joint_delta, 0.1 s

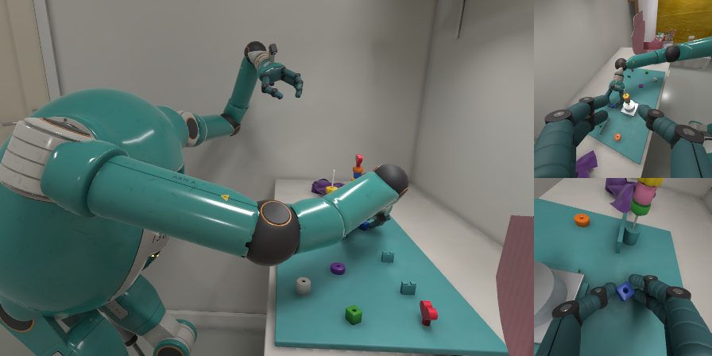R joints 97 22 -49 57 -86 64 -156, 612 149 34, -1 72 -69, 95 22 21, 18, tips 0 -17 145, 12 16 145, -12 20 146. L joints 38 85 50 119 -58 84 -106, 396 279 364, 51 -68 -52, -86 -46 -23, 40, tips 0 29 146, 12 -28 147, -12 -28 147. Torso joints 369. Base. Camera 441 -626 362, -11 96 -27, 99 12 2

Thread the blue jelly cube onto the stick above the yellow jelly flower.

R507523502542493499544484t500502500i500498500m500495499 L500500500500500500500499t500500500i500500500m500500500
